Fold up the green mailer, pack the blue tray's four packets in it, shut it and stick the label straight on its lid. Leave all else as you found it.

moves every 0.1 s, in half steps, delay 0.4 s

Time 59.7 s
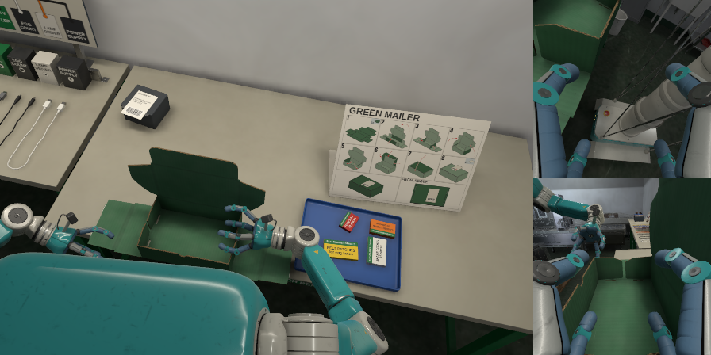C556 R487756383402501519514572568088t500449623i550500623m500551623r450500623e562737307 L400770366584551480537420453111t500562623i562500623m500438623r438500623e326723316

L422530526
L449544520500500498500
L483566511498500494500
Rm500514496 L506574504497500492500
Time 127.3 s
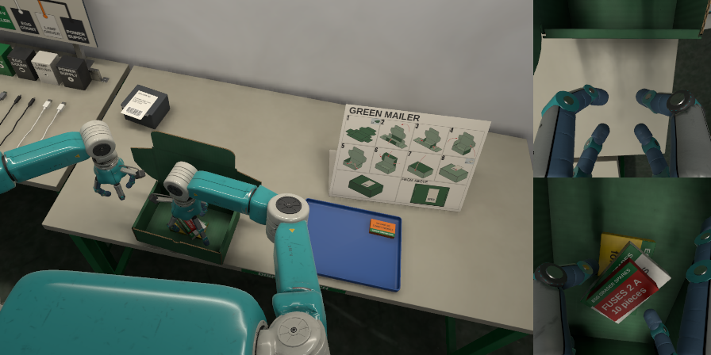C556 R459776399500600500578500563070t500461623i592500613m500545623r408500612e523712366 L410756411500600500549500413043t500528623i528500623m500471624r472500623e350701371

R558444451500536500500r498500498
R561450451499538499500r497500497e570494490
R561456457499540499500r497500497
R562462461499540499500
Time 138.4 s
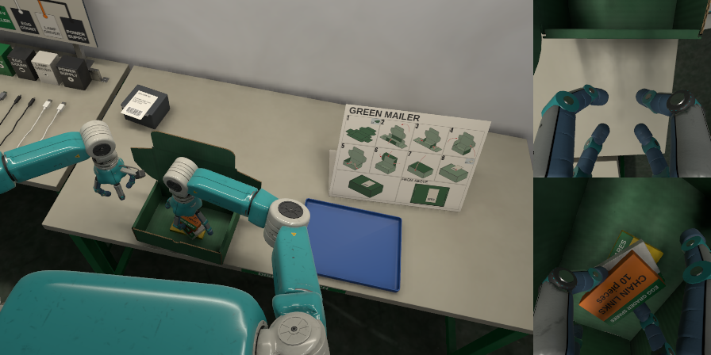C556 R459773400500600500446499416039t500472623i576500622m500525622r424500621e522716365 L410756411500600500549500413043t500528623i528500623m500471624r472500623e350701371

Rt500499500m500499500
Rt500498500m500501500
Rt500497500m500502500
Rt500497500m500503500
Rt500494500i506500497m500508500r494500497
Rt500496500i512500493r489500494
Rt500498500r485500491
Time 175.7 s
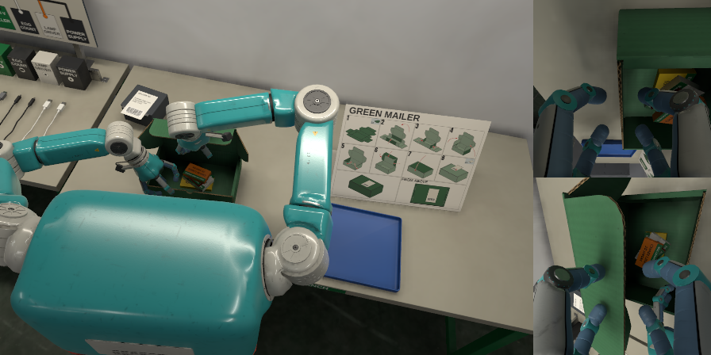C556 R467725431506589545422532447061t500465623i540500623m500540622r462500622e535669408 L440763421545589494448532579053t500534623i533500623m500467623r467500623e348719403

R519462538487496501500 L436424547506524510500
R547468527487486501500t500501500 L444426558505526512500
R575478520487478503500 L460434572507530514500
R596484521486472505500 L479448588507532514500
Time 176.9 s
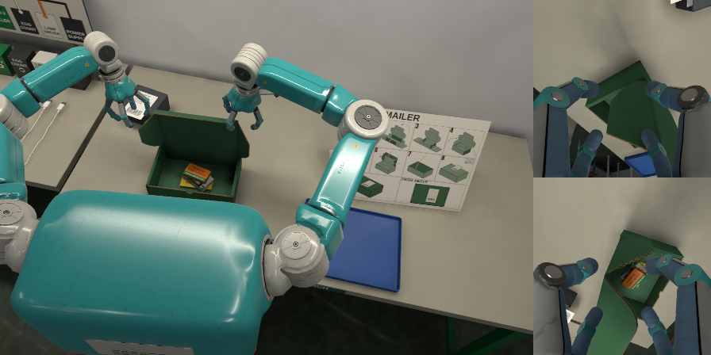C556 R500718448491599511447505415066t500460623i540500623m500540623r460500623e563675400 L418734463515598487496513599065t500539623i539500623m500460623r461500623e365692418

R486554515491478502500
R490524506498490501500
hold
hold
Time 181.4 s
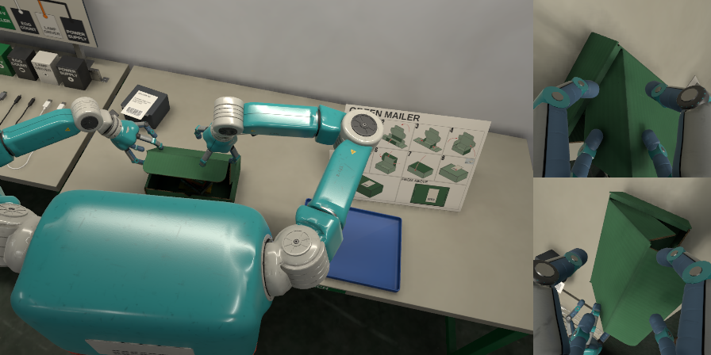C556 R474725426485594532441518421093t500447623i552500623m500554623r447500623e550680406 L428750444558580516516469594065t500539623i539500623m500460623r460500623e336713397

R431524494492524492500 L525520579515504491500
R459516498497514495500 L541534589520504489500r499500500
R486504498 L543534590520504487500r499500500
L541532587520506487500
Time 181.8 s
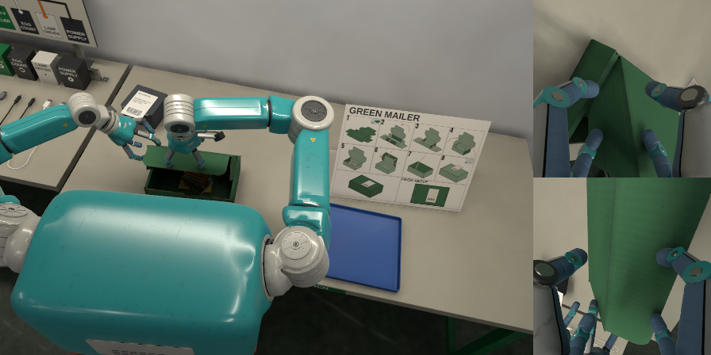C556 R455729425499596526426516435093t500447623i553500623m500554623r447500623e525680411 L425748449558580516516469594065t500539623i539500623m500461623r461500623e337712398

Rm500499501 L542534583520504489500
L539542564517502492500
L537550539512502495500
L534554513
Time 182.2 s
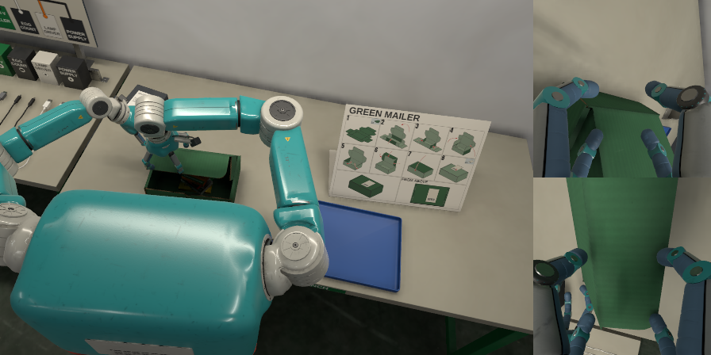C556 R447732425504597524421517442092t500447623i553500623m500553623r447500623e517681410 L432755466565573523516457589065t500539623i539500623m500461623r461500623e347718403

L529552493502500499500
L514532477
Rm500499500 L503512472
R501498498500500500500 L497498481
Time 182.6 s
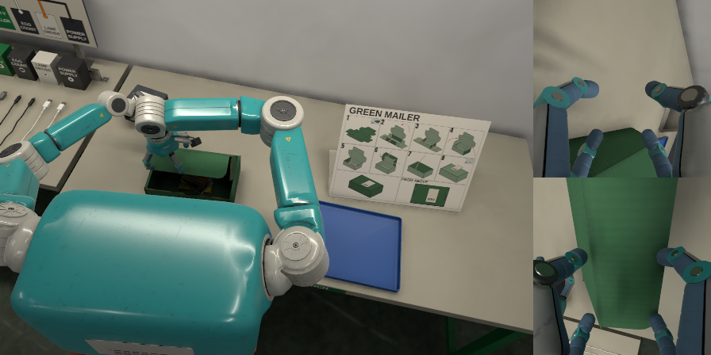C556 R447732425503597524421517442092t500447623i553500623m500553623r447500623e517681410 L441764480570565528516447583065t500539623i539500623m500461623r460500623e361725407

hold
hold
hold
hold
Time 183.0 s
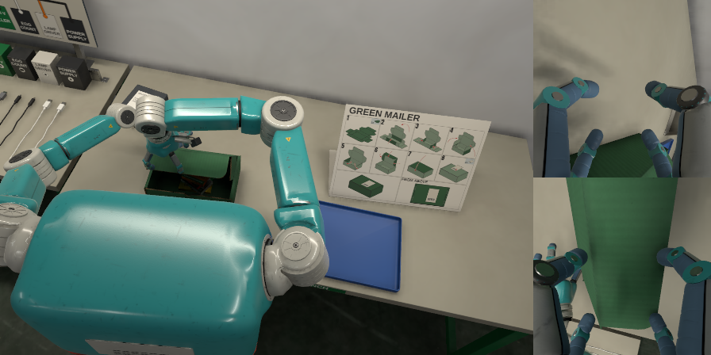C556 R447732425503597524421517442092t500447623i553500623m500553623r447500623e518681410 L444772477571564529516446582065t500539623i539500623m500461623r460500623e363729405

R501498504504500499500
R501496511509500498500
R502494515509500498500
R502494515509498498500
R502496509506498500500m500499499 L501498498
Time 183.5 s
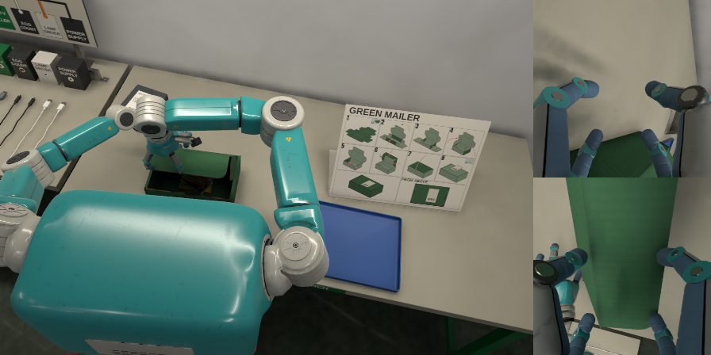C556 R447732425503597524421517442092t500447623i553500623m500553623r447500623e518681410 L444772476571564529515446583065t500539623i539500623m500461623r460500623e362729405

hold
hold
hold
R500526494500500500500m500501501
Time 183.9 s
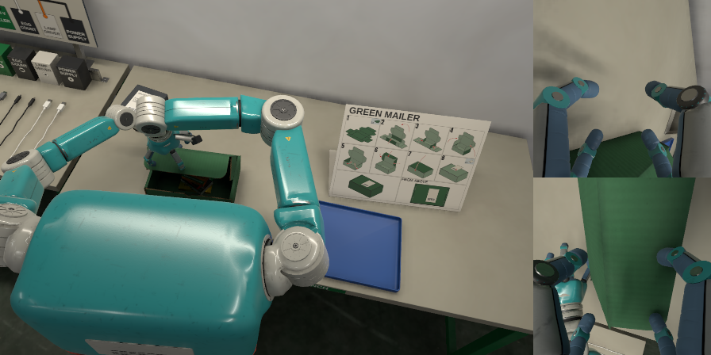C556 R448731428504596529421521442092t500447623i553500623m500553623r447500623e518680410 L444772476571564529515446583065t500539623i539500623m500461623r460500623e362729405

R498552491498500501500
R499562498496500501500
R502558509496500501500
R503554519494500500500
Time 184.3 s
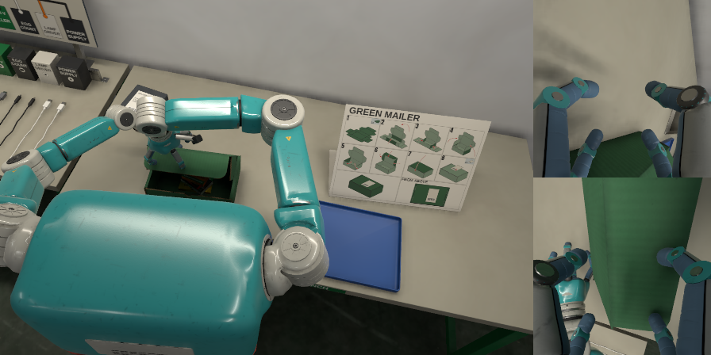C556 R448731428504595530421522442091t500447623i553500623m500552622r447500623e518680410 L444772476571564529516446583065t500539623i539500623m500461623r460500623e362729405

R504548526494500500500 Lm500499500
R503546513504500499500
R501548496517500498500
R500546485517500498500m500498500
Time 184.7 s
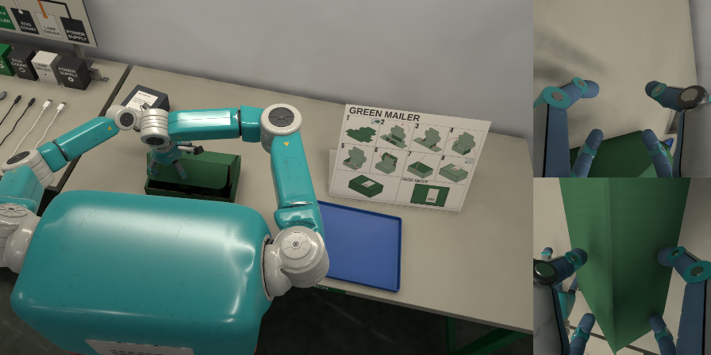C556 R448744429503596526421519441092t500447623i553500623m500553623r447500623e518687410 L444772476571564529515446583065t500539623i539500623m500461623r460500623e362729405

R500540485i498500500
R500524492
R499510496i497500500m500497500
Rm500496500r503500500 Lm500498499
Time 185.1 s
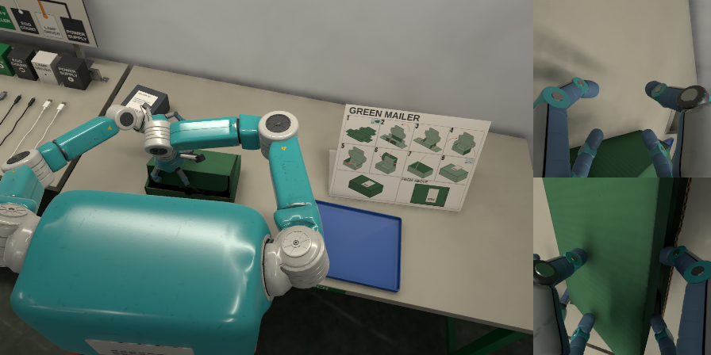C556 R448756430504595532422523442093t500447623i554500623m500554623r446500623e517694410 L444772476571564529516446582064t500539623i539500623m500461623r460500623e362729405

R500502500i496500500
R501502498t500503501i494500501m500494501r507500501 Lm500497499
R501502488496500499500t500508500i487500500m500488500r513500500
R500504477492502500500t500513500i481500500m500481500r520500500 L498494501m500496500
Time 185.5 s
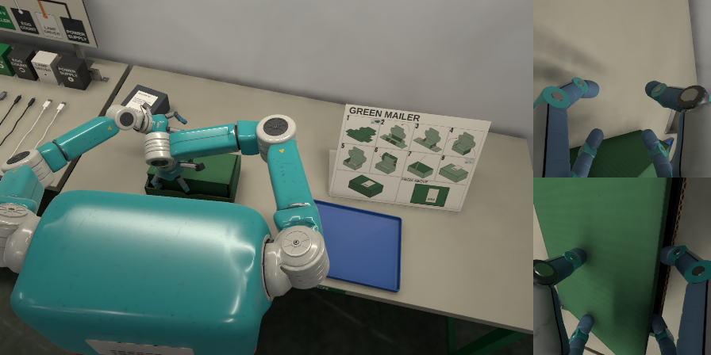C556 R448759429504594533421524443094t500447623i555500623m500555623r445500623e517695410 L444772476571564529516446582064t500539623i539500623m500462623r460500623e362729405

R502508478481502503500t500513499i481500499m500481499r521500499 L490482516
R504510485470500505500i488500499m500487499r517500500 L478464529500498500500m500501501
R508512492466500503500t500505500i495500499m500494499r510500500 L454446519
R509514496466500503500t500500501i500500499m500499500r505500501 L430432498
R505516495475500502500t500497500i503500500m500502500r502500500 L418426483
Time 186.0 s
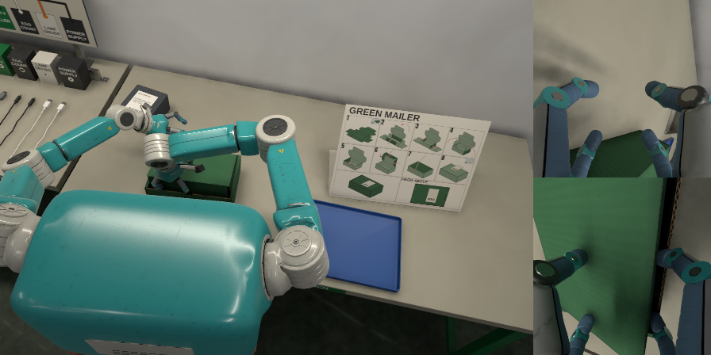C556 R448759426504595530421522443081t500452623i546500623m500547624r450500623e517697410 L444772477571564529516446583067t500539623i539500623m500459622r460500623e363729405

R505514495483500502500t500499500i501500500m500499500r505500500 L415428476
R505514495487500501500t500497500i505500501m500504500r499500500 L413440471
R502512499490500499500t500491500i511500500m500510500r492500500 L409450468
R502510499i510500500r490500500 L406454465
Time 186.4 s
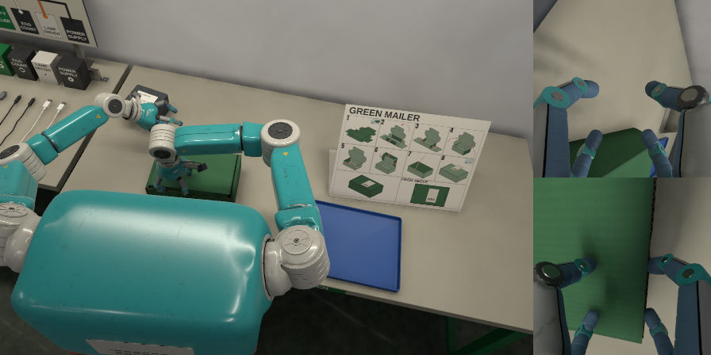C556 R449762424501599511421507440071t500458623i541500623m500542623r454500623e519700409 L435762480570565529515446583066t500539623i539500623m500460623r460500623e356724405

R503506497t500489500r489500501 L404458463
R502486499t500492500r488500501 L404462463499500498500
R501460502496500499500t500494500r487500501 L404462462
R504442509t500500501r495500500 L402458462
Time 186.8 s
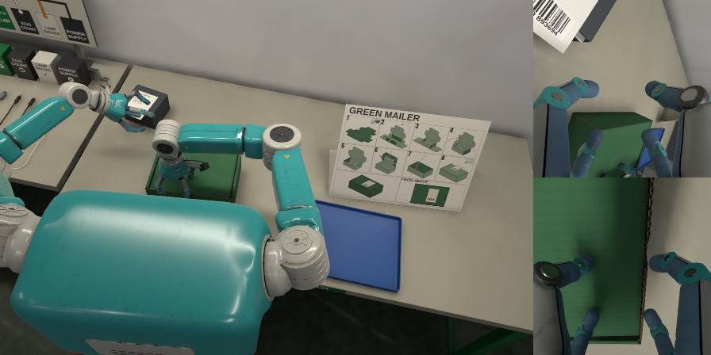C556 R449764424500600502421501439076t500455623i546500623m500546623r454500622e520702409 L416749474570565530515446583066t500539623i539500623m500460623r460500623e340718398

R512446518500500500500t500503500r502500500 L411460462
R521462537504500499500r505500500 L446474476
R531478556509500498500
R539486566511500499500 L500498500
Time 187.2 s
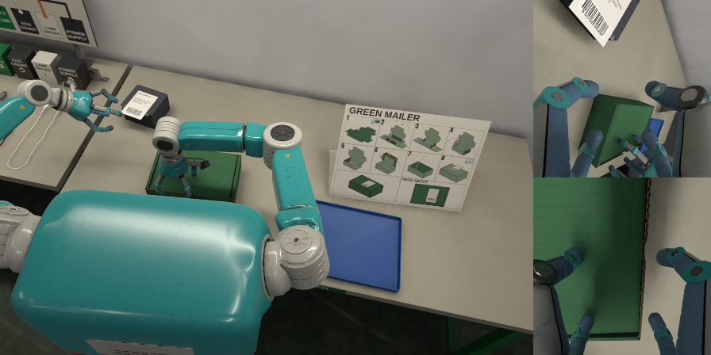C556 R450761424500600500421500439094t500444623i552500623m500552623r444500623e520700409 L395740466571564530514446583066t500539623i539500623m500460623r460500623e326712386

R540488568511500499500
R539486566511500499500
R537486565511500499500
R538488568511500499500
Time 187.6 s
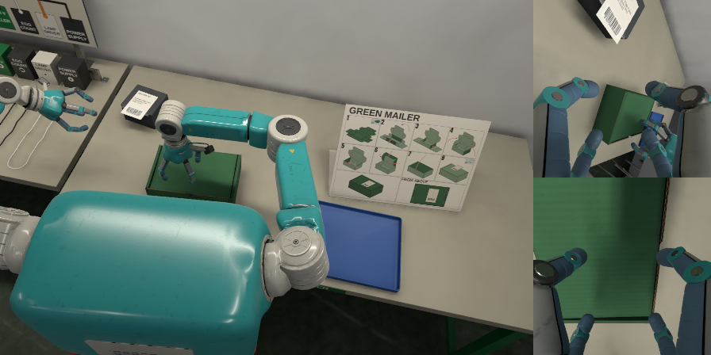C556 R454753432501600503421503439092t500447623i552500623m500552623r446500623e523695410 L383735461571564529515446583066t500539623i539500623m500460623r460500623e320707379

R537488563509500498500
R523492537506500500500
R508496510
R501498498
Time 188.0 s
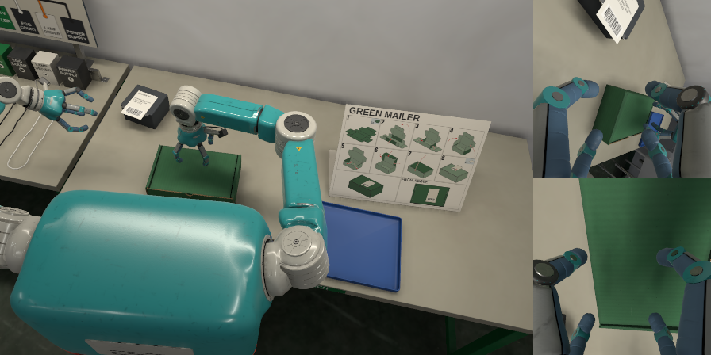C556 R463750446502599511421508440092t500447623i552500623m500552623r447500623e527693411 L383735461571564529515446583066t500539623i539500623m500460623r460500623e320707379

hold
hold
L499500502502500501500
L502504509506498502500
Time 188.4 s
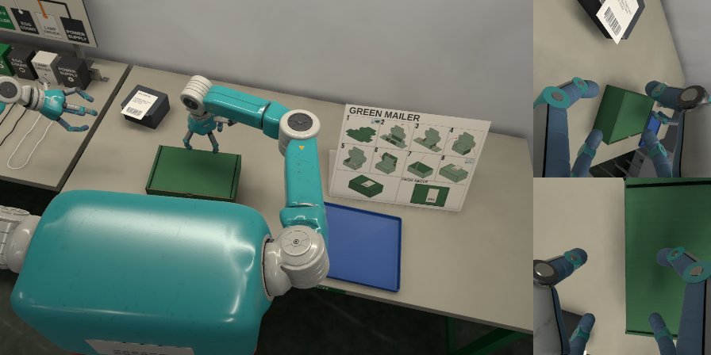C556 R468749456502599515421511440092t500447623i552500623m500552623r447500623e529691411 L383735461571564529515446583066t500539623i539500623m500460623r460500623e320707379

L504514518512496503500
L505522528517496505500e505512503
L505532536523496506500e506508508
L503536542529494508500e506506508
L505540545536494512500e508508508
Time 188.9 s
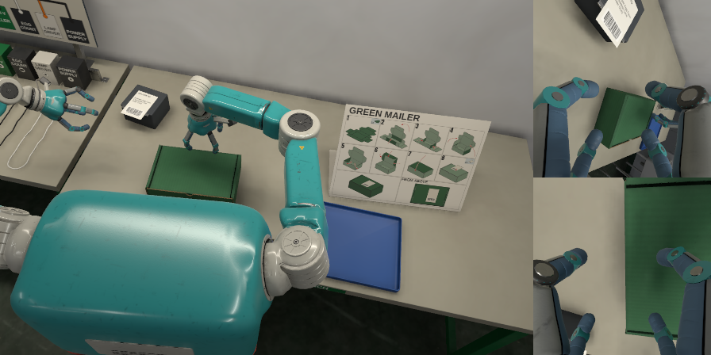C556 R468749455502599515421511440092t500447623i552500623m500552623r447500623e529691411 L383736463570564532514444581066t500539623i539500623m500460623r460500623e320708379

L504544547542496515500e510510511
L504546547545496518500e511510513
L503544542548498521500e513514514
L505538536552500524500e513514512
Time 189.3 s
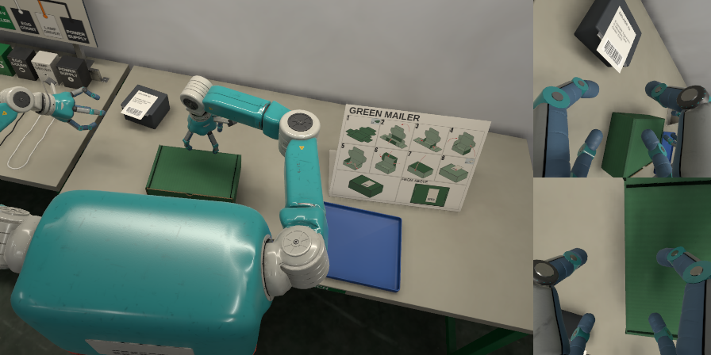C556 R468749456502599515421511440092t500447623i552500623m500552623r447500623e529692411 L384744472566560546515430570066t500539623i539500623m500460623r460500623e321710381

L507534529554502524500e513514512
L509528519554504524500e513512514
L512524511554506524500e513510514
L514518502552506524500e513510512
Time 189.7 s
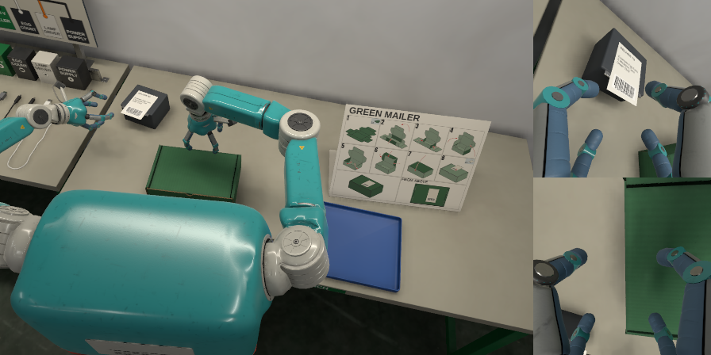C556 R468749456502599515421511440092t500447623i552500623m500552623r447500623e529692411 L385754482557549566525413543066t500539623i539500623m500460623r460500623e324712383

L518508494550508521500e513510512
L518506488546508520500e512510509
L519504482543510517500e512512509
L516500479538508514500e510508509
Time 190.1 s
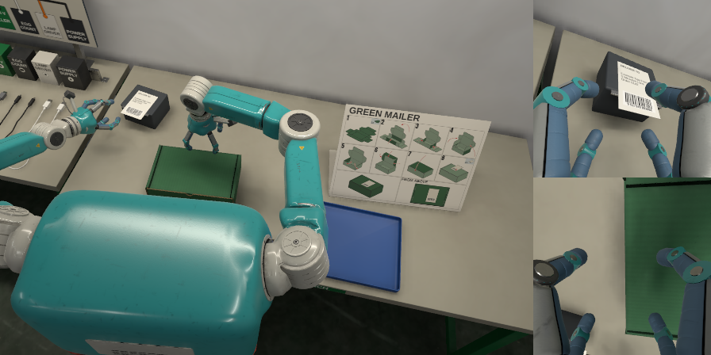C556 R468749455502599515421511440092t500447623i552500623m500552623r447500623e529692411 L387760487553530579543410505066t500539623i539500623m500460623r460500623e327715386

L514498479530506512500e507504506
L511498482523506508500e507504506
L508498486515506504500e505500505
L504496491510502503500
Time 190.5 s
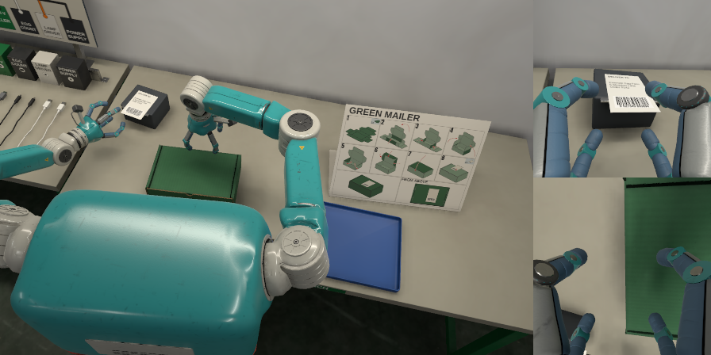C556 R468749456502599515421511440092t500447623i552500623m500552623r447500623e529692411 L391761484556508582555422470066t500539623i539500623m500460623r460500623e330717389

L503496497504500501500
hold
hold
Lt500499500i499500500m500501500r501500500
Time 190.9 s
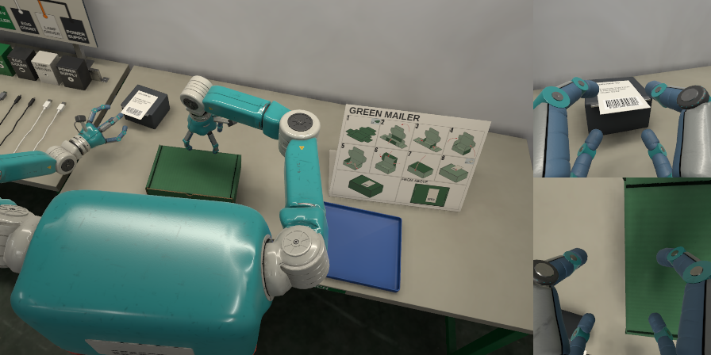C556 R468749455502599515421511440092t500447623i552500623m500552623r447500623e529692411 L393761481559500581557429459066t500539623i539500623m500460623r460500623e331717389

L503506503t500491500i491500500m500509500r509500500
L507516506t500496499i495500499m500506499r505500499
L511520507t500486497i480500495m500520495r520500495
L511520507t500495500i495500500m500505500r505500500
L510516509500498500500t500497501m500503501r503500501
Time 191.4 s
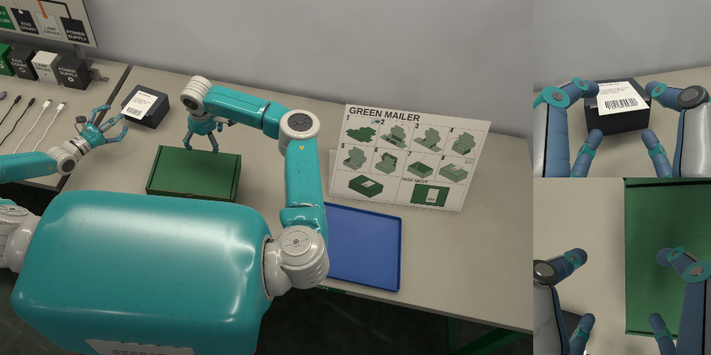C556 R468749455502599515421511440092t500447623i552500623m500552623r447500623e529692411 L393762481558500581557429459065t500539623i539500623m500460623r461500623e331718390

L512512511t500498500i497500500m500504500r504500500
L513508514t500485494i479500491m500522491r522500491
L514504518t500496499i495500499m500506498r506500498
L515500521t500503502i506500503m500494502r494500502
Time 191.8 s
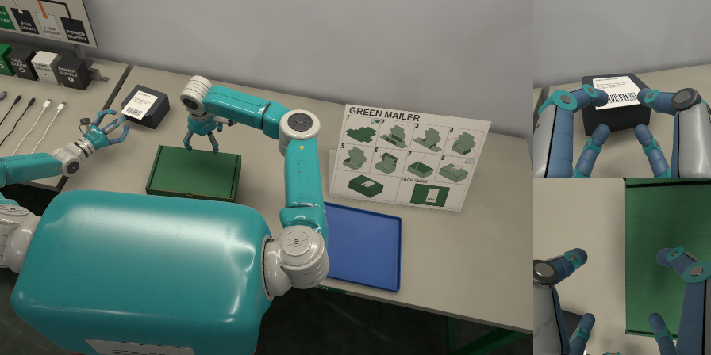C556 R468749456502599515421511440092t500447623i552500623m500552623r447500623e529692411 L395766483559500581557429459040t500528622i526500621m500474621r474500621e334721391

L517496521
L517496521
L515496521
L510498511t500501500i501500500
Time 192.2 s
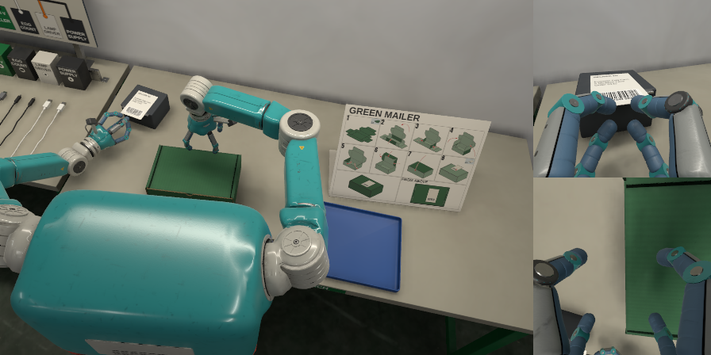C556 R468749455502599515421511440092t500447623i552500623m500552623r447500623e529692411 L398769486558500582557429459021t500519619i515500618m500485618r485500618e339724394

L503496503
hold
hold
Lt500496500i496500500m500504500r503500500
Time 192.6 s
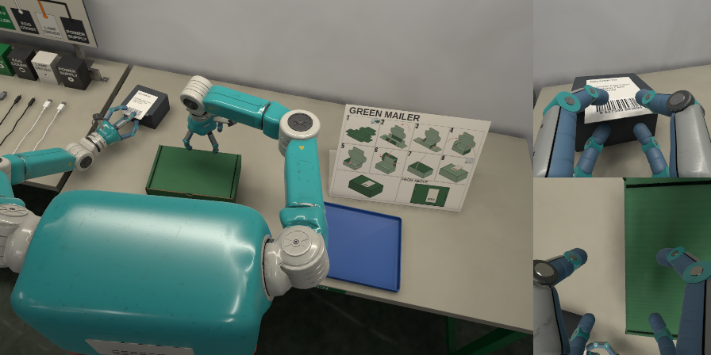C556 R468749455502599515421511440092t500447623i552500623m500552623r447500623e529692411 L402769491558500582557429459041t500527623i527500623m500473623r473500623e343724397

Lt500495500i495500500r504500500
Lt500495500i495500500m500504500
Lt500495500i495500500m500505500r504500500
Lt500495500i495500500r504500500
Lt500495500i495500500m500505500r504500500
Lt500495500i495500500m500505500r504500500
